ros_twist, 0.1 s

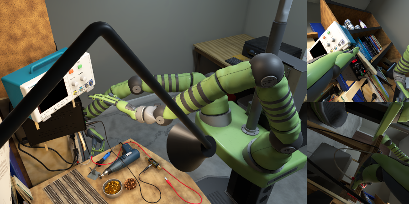R 738 -293 868, 54 81 -23, -84 53 -7, 3, tips 17 28 146, 15 59 144, 6 33 81. L 649 -155 1174, 46 -49 -74, -51 55 -67, 31, tips 63 -122 85, 27 -162 112, 4 -174 119. Camera 871 675 1848, -37 -73 -57, -89 45 0

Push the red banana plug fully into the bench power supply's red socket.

right_twist: {linear: {x: -0.001, y: 0.019, z: 0.013}, angular: {x: 0.00, y: 0.00, z: 0.00}}
right_gripper: {position: 0.004}
right_thumb: {thumb_x: 0.000, thumb_y: 0.000, thumb_z: 0.000}
right_index: {index_x: 0.000, index_y: 0.000, index_z: 0.000}
right_middle: {middle_x: 0.000, middle_y: 0.000, middle_z: 0.000}
left_twist: {linear: {x: 0.000, y: 0.000, z: 0.000}, angular: {x: 0.00, y: 0.00, z: 0.00}}
left_gripper: {position: 0.032}
left_thumb: {thumb_x: 0.000, thumb_y: 0.000, thumb_z: 0.000}
left_index: {index_x: 0.000, index_y: 0.000, index_z: 0.000}
left_middle: {middle_x: 0.000, middle_y: 0.000, middle_z: 0.000}
